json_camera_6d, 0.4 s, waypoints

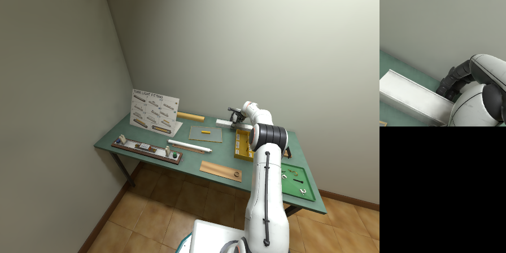R 353 -21 1099, -16 70 70, 30 -64 71, 58, tips 21 27 177, 34 106 178, 9 106 178, -14 57 94, -30 55 85. Base. Camera 751, 0 -75 -67
{"arm": {"position": [0.353, -0.021, 1.099], "rotation": [-0.940, -0.325, 0.104, 0.299, -0.638, 0.710], "gripper": 0.058, "thumb": [0.021, 0.027, 0.177], "index": [0.034, 0.106, 0.178], "middle": [0.009, 0.106, 0.178], "ring": [-0.014, 0.057, 0.094], "little": [-0.030, 0.055, 0.085]}, "base": [0.000, 0.000, 0.000]}

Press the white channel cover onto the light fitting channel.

{"arm": {"position": [0.353, -0.022, 1.098], "rotation": [-0.940, -0.325, 0.105, 0.300, -0.639, 0.708], "gripper": 0.040, "thumb": [0.021, 0.038, 0.177], "index": [0.034, 0.097, 0.178], "middle": [0.009, 0.096, 0.178], "ring": [-0.014, 0.057, 0.094], "little": [-0.030, 0.056, 0.084]}, "base": [0.000, 0.000, 0.000]}
